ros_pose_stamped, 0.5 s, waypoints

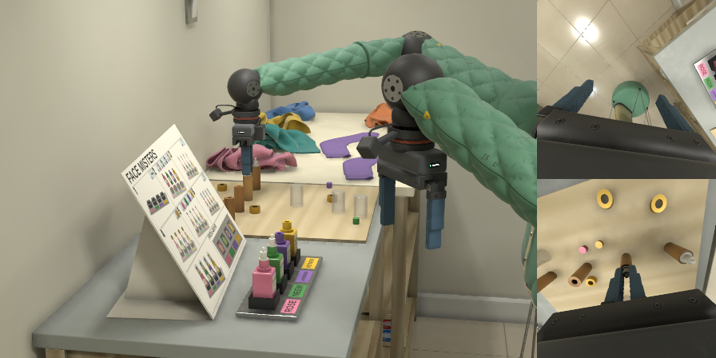R 817 -357 89, 0 -1 -100, -2 -100 1, 11. L 395 517 236, 0 0 -100, 57 -82 0, 110. Camera 371 1767 642, 18 -95 -26, -98 -18 -1
right_pose: {position: {x: 0.8166, y: -0.3571, z: 0.0885}, orientation: {x: 1.000, y: -0.012, z: 0.000, w: 0.003}}
right_gripper: {position: 0.0110}
left_pose: {position: {x: 0.3949, y: 0.5174, z: 0.2358}, orientation: {x: 0.955, y: 0.297, z: 0.000, w: 0.000}}
left_gripper: {position: 0.1100}

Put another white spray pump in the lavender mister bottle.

right_pose: {position: {x: 0.8173, y: -0.3570, z: 0.1086}, orientation: {x: 1.000, y: -0.012, z: 0.000, w: 0.003}}
right_gripper: {position: 0.0005}
left_pose: {position: {x: 0.3951, y: 0.5173, z: 0.2357}, orientation: {x: 0.955, y: 0.296, z: 0.000, w: 0.000}}
